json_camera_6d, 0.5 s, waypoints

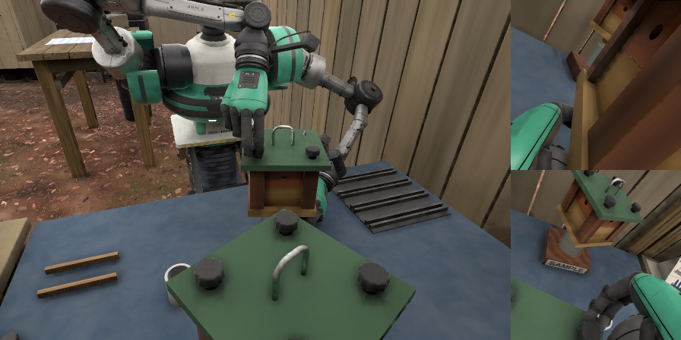R 1 -43 572, 1 86 51, -16 51 -85, 18, tips 14 30 124, 24 64 126, 6 62 124, -10 42 56, -22 41 51. L 63 101 719, -91 40 -9, -30 -49 82, 78, tips 15 2 124, 23 -91 125, 6 -91 126, -10 -43 56, -22 -42 51. Base. Camera 513, 0 -86 -51
{"right": {"position": [0.001, -0.043, 0.572], "rotation": [0.988, 0.071, -0.140, -0.156, 0.508, -0.847], "gripper": 0.018, "thumb": [0.014, 0.030, 0.124], "index": [0.024, 0.064, 0.126], "middle": [0.006, 0.062, 0.124], "ring": [-0.010, 0.042, 0.056], "little": [-0.022, 0.041, 0.051]}, "left": {"position": [0.063, 0.101, 0.719], "rotation": [-0.283, -0.776, -0.564, -0.299, -0.487, 0.821], "gripper": 0.078, "thumb": [0.015, 0.002, 0.124], "index": [0.023, -0.091, 0.125], "middle": [0.006, -0.091, 0.126], "ring": [-0.010, -0.043, 0.056], "little": [-0.022, -0.042, 0.051]}, "base": [0.000, 0.000, 0.000]}

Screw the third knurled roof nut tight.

{"right": {"position": [0.002, -0.043, 0.573], "rotation": [0.453, 0.457, -0.766, -0.892, 0.231, -0.389], "gripper": 0.003, "thumb": [0.018, 0.046, 0.119], "index": [0.023, 0.056, 0.122], "middle": [0.006, 0.056, 0.122], "ring": [-0.010, 0.042, 0.057], "little": [-0.021, 0.041, 0.051]}, "left": {"position": [0.063, 0.101, 0.719], "rotation": [-0.283, -0.776, -0.564, -0.298, -0.488, 0.820], "gripper": 0.064, "thumb": [0.015, -0.033, 0.122], "index": [0.023, -0.073, 0.125], "middle": [0.005, -0.073, 0.124], "ring": [-0.010, -0.043, 0.056], "little": [-0.021, -0.042, 0.051]}, "base": [0.000, 0.000, 0.000]}
